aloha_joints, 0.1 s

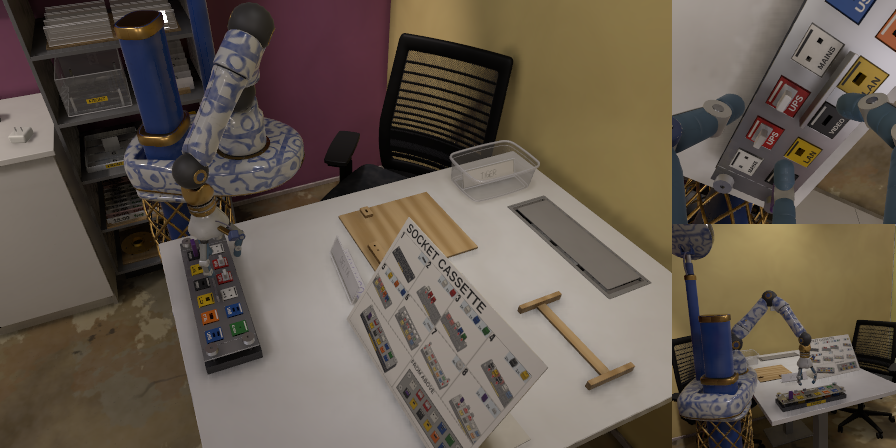R joints 52 40 -44 116 46 45 27, 98 -402 121, 7 3 -100, -89 -45 -8, 72, tips 0 -41 147, 41 29 147, -35 20 147. Torso joints 526. Base. Camera 490 -1253 962, -10 76 -64, 99 11 -2
[0.901, 0.696, -0.770, 2.032, 0.810, 0.781, 0.472, 0.51, 0.000, -0.041, 0.147, 0.041, 0.029, 0.147, -0.035, 0.020, 0.147, 0.526, 0.000, 0.000, 0.000]

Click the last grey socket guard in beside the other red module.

[0.841, 0.614, -0.809, 2.020, 0.692, 0.827, 0.429, 0.47, 0.000, -0.042, 0.147, 0.037, 0.022, 0.147, -0.035, 0.021, 0.147, 0.526, 0.000, 0.000, 0.000]
